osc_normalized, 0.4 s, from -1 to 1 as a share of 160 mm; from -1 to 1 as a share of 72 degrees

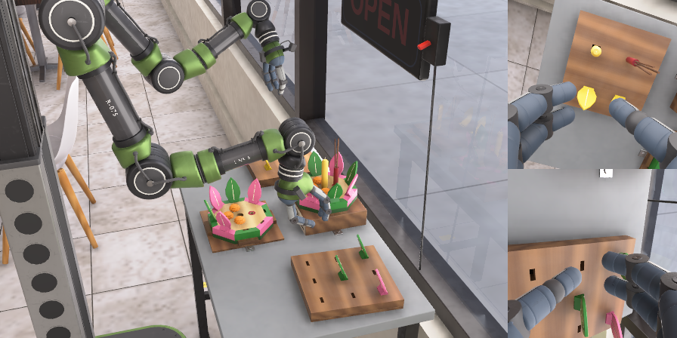R 571 -243 132, 49 -2 -87, 87 10 49, 18, tips 0 -18 145, 12 17 147, -12 17 147. L 621 294 264, 10 5 -99, 22 -98 -2, 28, tips 0 23 146, 12 -22 147, -12 -22 147. Base. Camera 159 -1406 986, 19 85 -50, 97 -24 -4

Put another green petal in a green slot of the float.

[0.371, -0.210, -0.069, 0.027, 0.022, -0.068, 0.72, 0.000, 0.000, 0.000, 0.000, 0.000, 0.000, 0.000, 0.000, 0.000, 0.003, -0.001, -0.001, 0.000, 0.000, 0.000, 0.56, 0.000, 0.000, 0.000, 0.000, 0.000, 0.000, 0.000, 0.000, 0.000, 0.000, 0.000, 0.000]
